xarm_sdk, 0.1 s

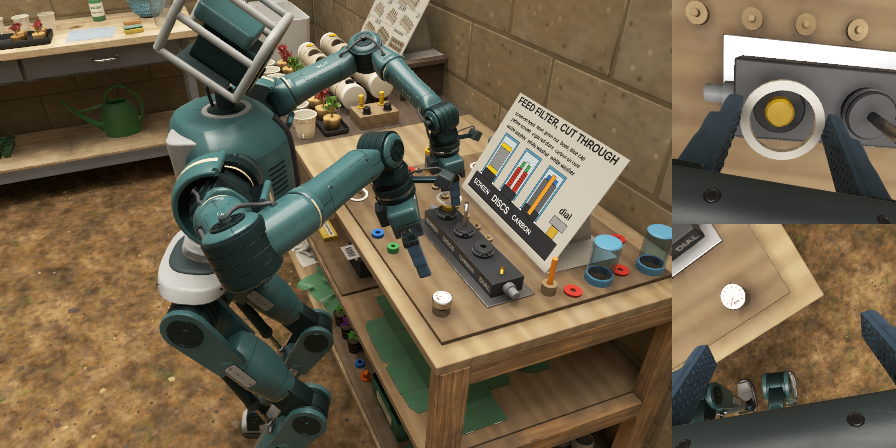R 405 -267 238, 34 0 -94, 1 -100 0, 110. L 519 119 122, 16 5 -99, 23 -97 -1, 61. Base. Camera 306 -1074 834, -5 83 -55, 100 3 -4
right.set_servo_cartesian([405.0, -266.5, 238.5, 179.9, -20.0, 0.5])
right.set_gripper_position(850)
left.set_servo_cartesian([519.4, 118.7, 121.7, -179.6, -9.8, 13.2])
left.set_gripper_position(468)
base.move(0.0, 0.0, 0.0)

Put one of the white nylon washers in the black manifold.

right.set_servo_cartesian([405.0, -266.6, 238.4, 179.9, -20.0, 0.5])
left.set_servo_cartesian([518.1, 120.4, 112.8, -179.6, -9.8, 13.2])
left.set_gripper_position(417)
base.move(0.0, -0.1, 0.0)
